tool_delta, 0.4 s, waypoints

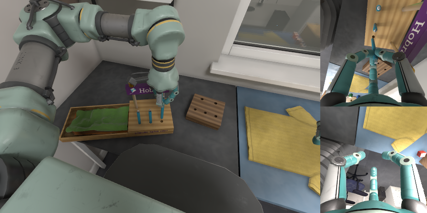R 397 308 126, 0 100 0, 87 0 -49, 44, tips 0 -30 147, 26 15 147, -26 15 147. L 8 380 319, 0 100 0, -70 0 71, 5, tips 0 12 146, 6 -4 146, -10 -7 147. Base. Head 19 52. Camera 559, 0 79 62, 100 0 0

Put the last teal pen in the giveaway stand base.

R500500500500500500501t500500500i500500500m500500500 L501501504500501500495t501491496i494502497m510509494 B500500500
